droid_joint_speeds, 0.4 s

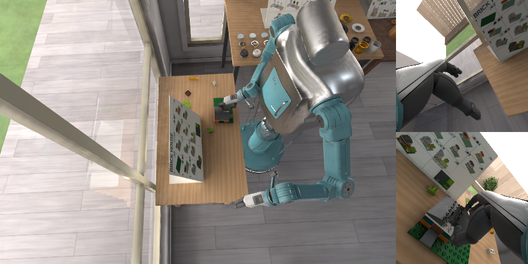R joints -13 21 -44 119 -40 -71 67, 302 -140 89, 17 -4 -98, 96 -21 18, 27, tips 17 18 107, 16 75 108, 6 44 63. L joints -7 51 22 120 51 -78 10, 400 439 282, 0 0 -100, -100 0 0, 96, tips 15 12 123, 21 -106 124, 4 -106 125. Torso joints 402. Base. Camera 621 463 1332, -8 -37 -93, -97 26 -2

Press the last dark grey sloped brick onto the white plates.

[-0.02, -0.01, 0.00, -0.06, -0.07, 0.06, 0.09, 0.88, 0.000, 0.000, 0.000, 0.000, 0.000, 0.000, 0.000, 0.000, 0.000, 0.00, 0.00, 0.00, 0.00, 0.00, 0.00, 0.00, 0.00, 0.000, 0.000, 0.000, 0.000, 0.000, 0.000, 0.000, 0.000, 0.000, 0.000, 0.000, 0.000, 0.000]
